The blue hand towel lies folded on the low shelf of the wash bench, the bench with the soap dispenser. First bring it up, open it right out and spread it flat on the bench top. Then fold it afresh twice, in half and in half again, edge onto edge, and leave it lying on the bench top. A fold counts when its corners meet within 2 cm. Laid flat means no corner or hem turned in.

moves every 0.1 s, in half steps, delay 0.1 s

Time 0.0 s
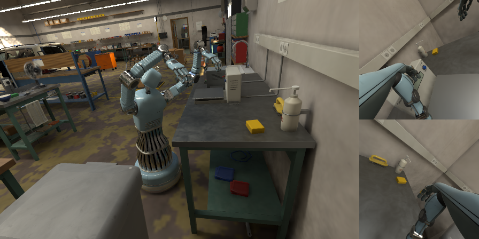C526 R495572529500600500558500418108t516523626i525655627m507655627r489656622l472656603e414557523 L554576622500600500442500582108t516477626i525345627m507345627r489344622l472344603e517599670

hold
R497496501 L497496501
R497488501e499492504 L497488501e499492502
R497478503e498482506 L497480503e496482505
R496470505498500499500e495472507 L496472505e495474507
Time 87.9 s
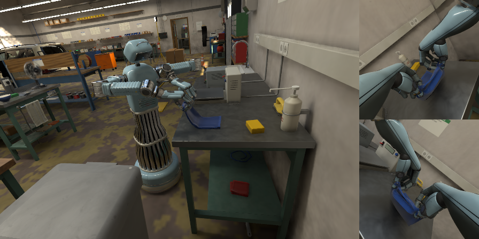C526 R495600493517598502598483512003t515577626i525595627m506597627r489590623l473593607e378560501 L499600518500600499418500558000t514417625i523402627m505400628r489410623l472407606e519560596

R568510483500514493500 L574510491
R580516479500518490500 L587514488503500500500
R581524478499518488500e570512512 L590524489
R577532479498516491500e569510518 L585534490501498502500
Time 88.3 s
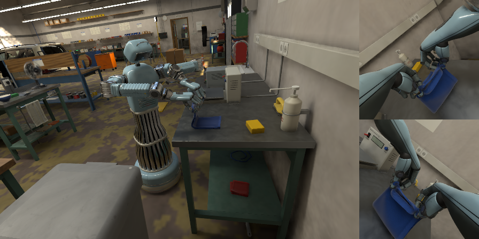C526 R510604490523597501597477502003t515577626i525595627m507597627r489590623l473593607e389562502 L515602515499600500418499558000t514417625i523401627m505400628r489410623l472407606e522561602

R572536482497516492500e570516519 L581538491
R568536483497516492500 L575538493501498502500
R556532485498514494500 L561534494501498502500
R540522487498510497500 L546524495501498502500
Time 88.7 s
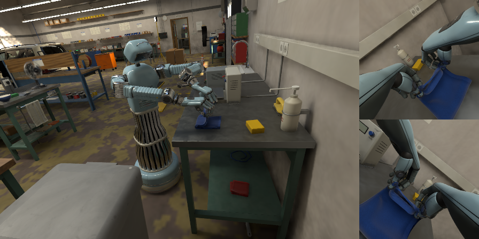C526 R526612487527596498596473492003t514577626i525595627m507597627r489590623l473593607e404566506 L531610512497600501418497557000t514417625i523402627m505400628r489410623l472407606e524566606

R520512490498506497500 L524512499
hold
hold
hold
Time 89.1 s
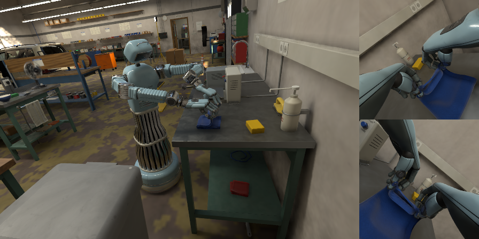C526 R530614486529596497595471489003t514577626i524595627m507597627r489590623l473593607e410570509 L535613511496600502418496556000t514417625i523402627m505400628r489410623l472407606e524567606

R513510490499506498500 L518516501
R529524488498512497500 L534528499501502502500e502506506
R534536489498514494500 L542538498
R530536490498512494500 L537538499503500500500
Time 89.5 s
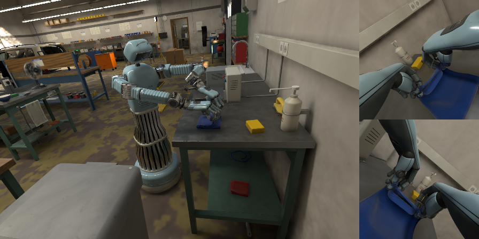C526 R534618485530595495594469484003t514577626i524595627m507597627r489590623l473593607e414571511 L539616510496600502418495557000t514417625i523402627m505400628r489410623l472407606e525568607

R520536490498510497500 L526538498503500500500
R513528490498508497500 L518530501
R507514492 L511518504
hold
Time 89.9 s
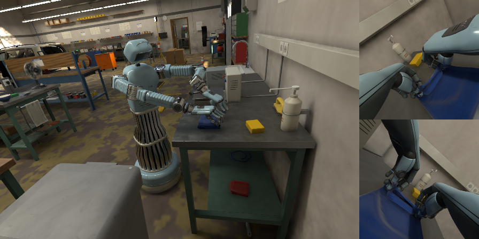C526 R539625485533594493592467479003t514577626i524595627m507597627r489590623l473593607e420575515 L544623510495600503418494558000t514417625i523401627m505400628r489410623l472407606e525572606

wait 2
R498500494
Rt504515494i499492497m500495498r500504500l499504500 Lt504483492i500514496m501509497r500496500l500496500
R498498494t503504500i500504500m500505500r500512500l499513501 L504502502t502499499i501500499m501498499r500488501l500488501
R499498496t502492501i500515501m500513500r500515500l499519500 L505502504t501513501i501488500m501490499r500482500l500481500
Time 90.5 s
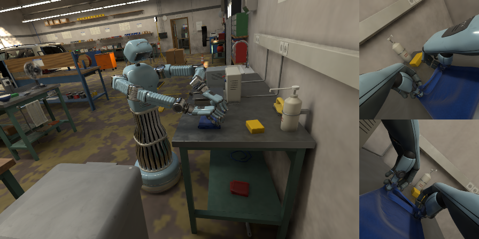C526 R539625485533594493592466479003t514577626i525595627m507598627r489591623l473594607e421576516 L544624510495600503418495557000t515417625i524402627m506400628r489409623l472406606e525572607

R502498496t502490500i499516500m500513499r500517500l500515500 L507500502t501513501i500486500m500488499r500487500l500485500
R503498498t501489499i499514500m500511500r500512500l501511499 L506500501t501513501i500487500m500489500r500488499l501489499
R506498498t500487498i500506500m500504500l501505499 L504500499t500509501i500494500m500496500
R506496498t501497498i500501500 L504500499i500499500
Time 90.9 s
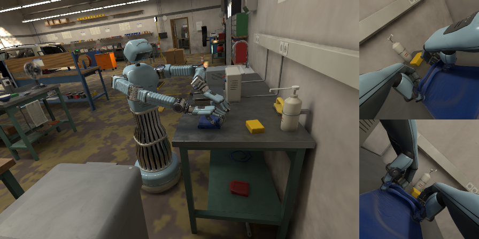C526 R540624484533594492592466479029t517568626i524613627m507613627r489612623l472614607e421577516 L546624510495600503418494557028t517431626i525387627m507387627r489389623l472386607e525572607

R504496499t501503499i501498500m500499500 L504498499t500500501m500501500l500499500
R503498500 L504498499t500501498
Rt501502499i500499500 Lt500498497i500501500
Rt500501500
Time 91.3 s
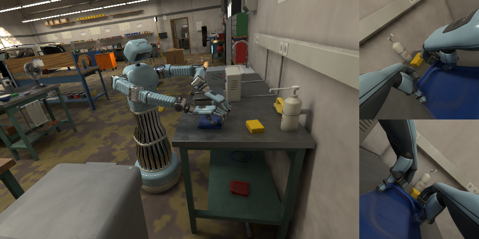C526 R541624484533594492592467479028t517569624i525612627m507613627r489613623l473616606e422578517 L547624510495600503418494557032t516436627i525387627m507387627r489387622l473384606e525572606

L500500500
Rt499498502
R500498500t498494501 Lt500501500
R499494498501496502500t499496497
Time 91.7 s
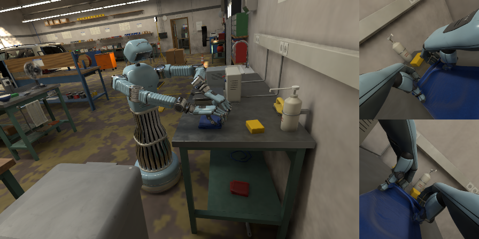C526 R541624484533594492592466479028t517568628i525612627m507613627r489613623l473616606e422578517 L547624509495600503418494557029t516433626i525387627m507387627r489387622l473384606e525572606

R496494498501492504500t501503494
R493492498501492504500t500502498i500499500m500499500r500496500l500497500
R493492500500494503500t499498501i500497500m500497500r500493500l500493500
hold
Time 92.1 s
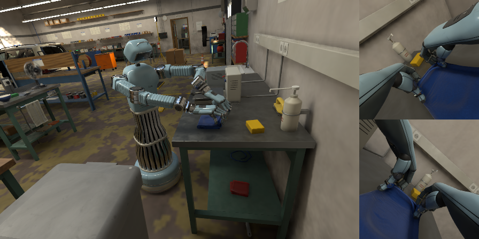C526 R540623483531595494593469483021t518576624i525612627m507613627r489612623l473615606e422580517 L547624509495600503418494557030t516433626i525387627m507387627r489387622l473384606e525572606

R498498501500498500500r500496500l500496500
Ri500498500m500498500r500497500l500497500
Ri500498500
Rr500498500l500498500
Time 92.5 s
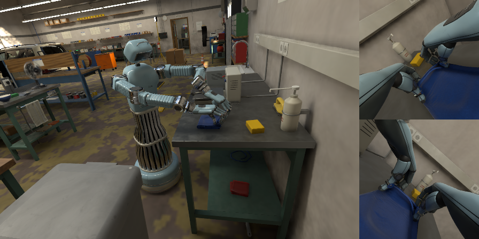C526 R540622483530595495594469485024t516569626i525609627m507610627r489606623l472608606e422581517 L547624509495600503418494557030t516433626i525387627m507387627r489387622l473384606e525572606

Rm500499500
Ri500499500r500499500l500499500
R503496498500502497500m500499500r500499500l500499500 L503496500499500498500
R508492497500502493500t500501501i500495500m500495500r500495500l500495500 L508492501498500497500
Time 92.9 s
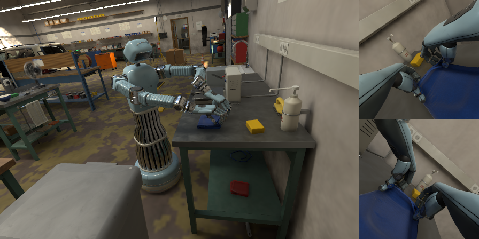C526 R540622483531595495594469484021t516570627i525608627m507608627r489603623l472606606e422581517 L547624509496600503418495557030t516433626i525387627m507387627r489387622l473384606e525572607

R512492496497504487500t500503500 L514492502496500495500
R516494495495508481500t500504499 L521494501495500494500
R520498493497512482500 L524498502494500492500
R521502494497512487500t500497501i500509500m500509500r500512500l500513500 L524504502494500492500
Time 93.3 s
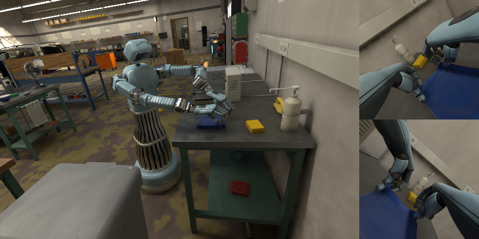C526 R543621482540591491589459481014t516573627i525603627m507604627r489599623l472602606e423584518 L551623509499600500418499557030t516433626i525387627m507387627r489387622l473384606e525572608

R522504496497508492500t500494501 L520508500495500494500
R516510495498504494500t500491500r500512499l500511500 L516508501496500495500
R506506495 L510498500498502497500
R499488496t499494500 L506484501499504498500
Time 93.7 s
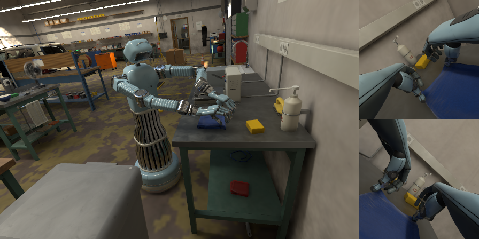C526 R548622480545589488586454477031t516565629i525612627m507612627r489613622l472615607e429589525 L556624509504600497419505558030t516433626i525387627m507387627r489387622l473384606e525574610

R488456494500498503500t500502498 L496460505500508500500
R470440490500496507500t501504498 L488440514500512500500e508462530
R447438480504492512500 L476430531500514500500
R431442472505488516500 L466428544500516500500
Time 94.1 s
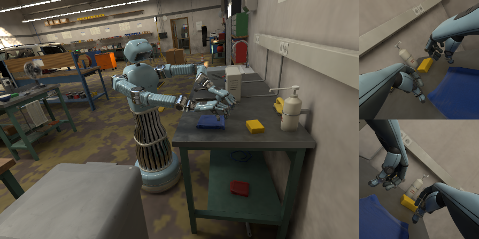C526 R542611478541591490588458479030t516566627i525612627m507612627r489613622l472615607e421578516 L554613513504600496424505564030t516433626i525387627m507387627r489387622l473384606e527567616

R431452472505486516500 L464440545500516500500
R440464478504486515500 L468458540501512502500
R463480485502490509500 L480478523501506502500
R486492495 L492492509
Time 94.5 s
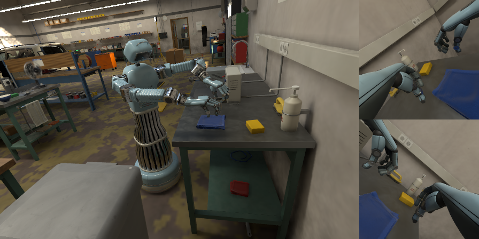C526 R530604473532594495593467486030t516566627i525612627m507612627r489613622l472615607e413574510 L548603520504600496429506570030t516433626i525387627m507387627r489387622l473384606e528563625

hold
hold
hold
L500500500
L503504500500502500500t500502500l500499500
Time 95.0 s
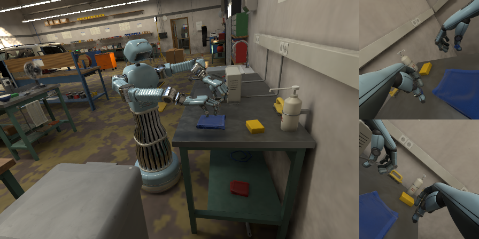C526 R529604473532595495594468487030t516566627i525612627m507612627r489613622l472615607e412573510 L547603521503600496429505571030t516433626i525387627m507387627r489387622l473384606e528562626

L507510500496508498500
L514518499492516496500i500499500m500499500r500499500l500499500
L521524501490522493500l500499500
L524530502488526491500t500503500i500498500m500498500r500498500l500498500
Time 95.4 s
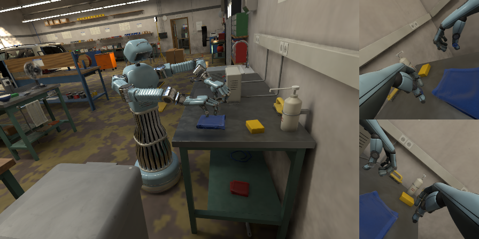C526 R529604473532595495594468487030t516566627i525612627m507612627r489613622l472615607e412573510 L550606520505600492436509576030t516434626i525387627m507387627r489386622l473383606e528563628

L526532500485528491500
L524534499484528492500t500504500i500498500m500498500r500498500l500498500
L526534500485526491500
L523532500487526493500t500503500i500498500r500498500
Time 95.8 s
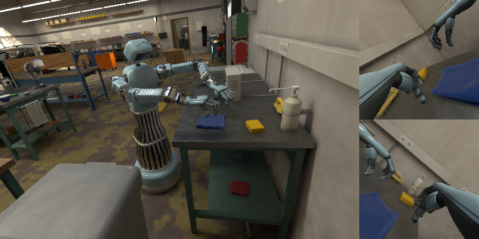C526 R529604473532595495594468487030t516566627i525612627m507612627r489613622l472615607e412573510 L556614519509597479456523587034t516436627i525385627m507385627r489384622l473381607e529569637

L520526500490520493500l500499500
L516516501492514496500
Lt500502500
hold
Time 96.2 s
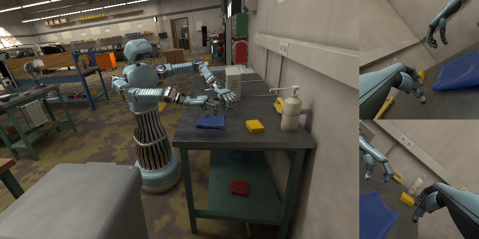C526 R529604473532595495594468487030t516566627i525612627m507612627r489613622l472615607e412573510 L560618519509596472467529590036t516436627i525384627m507384627r489383622l473380607e529570638

hold
hold
R495500496t500499500l500501500 L497496492504492502500t500503500i500499500m500498500r500499500l500498500
R488500491500502500500i500501500m500501500r500501500 L493490480509484505500t500505500i500496500m500495500r500496500l500496500e500492474
R482502486 L488482469515478509500e500488454
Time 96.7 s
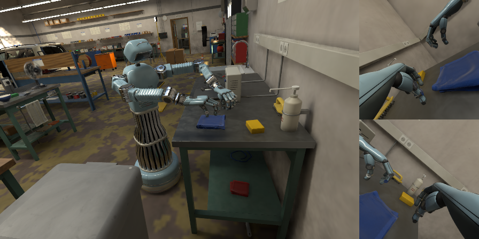C526 R529604473532595495594468487030t516566627i525612627m507612627r489613622l472615607e412574510 L559618519509596474465528589037t516437627i525383627m507384627r489383622l473380607e529570637

R478504484500504500500t500498500i500502500m500501500l500502500 L486478463517474509500t500506500i500495500m500495500r500495500l500496500e499490440
R475504484 L485480461520472510500
R476502485500504500500m500501500r500501500e477490487 L487478460520470510500t500507500i500496500m500496500r500496500l500496500
R478500484500504500500 L485478458519470511500i500497500r500497500
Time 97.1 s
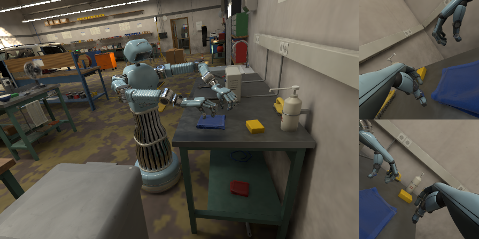C526 R524605469532595494593468484033t516564627i525614627m507613627r489614622l472618607e406573507 L556614511505599490445511582048t517442627i525378627m507378627r489377622l473374607e528567620

R476500486500504500500 L484486459518470514500
R475504487501504502500 L484500457517470515500
R471504485 L483510455517472515500
R469504486501502502500 L482516453516472518500
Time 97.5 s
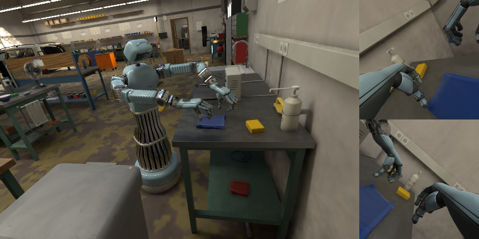C526 R519605466531595493593468481034t516564627i525614627m507614627r489615622l472618607e402572505 L553612503496600502429496570054t517445628i525375627m507375627r489374622l473372607e524565606

R469502486501502502500 L482518453513472517500
R473500488500502503500 L483522455512474516500
R477502490500502503500 L486526463513478513500
R481500492 L490530477509486508500
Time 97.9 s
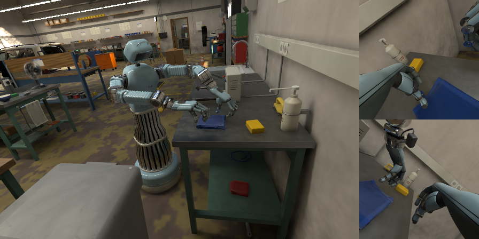C526 R513606463530595493593469480034t516564627i525614627m507614627r489615622l472618607e397571503 L549616493480597511418478552054t517446628i525375627m507375627r489374622l473372607e512566584

R489500496 L496528488502494503500
L500518497
R498500501
hold
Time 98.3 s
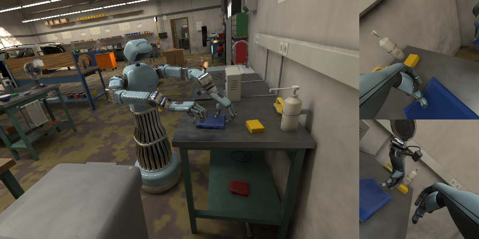C526 R510606461529595493593470479034t516564627i525614627m507614627r489615622l472618607e395571503 L547622490475596513416471546054t517446628i525375627m507375627r489374622l473372607e504568575

L500498500
R500500500
L501500504500498500500t499504500i500498500m500497500r500498500l500497499
L506500531501494502500
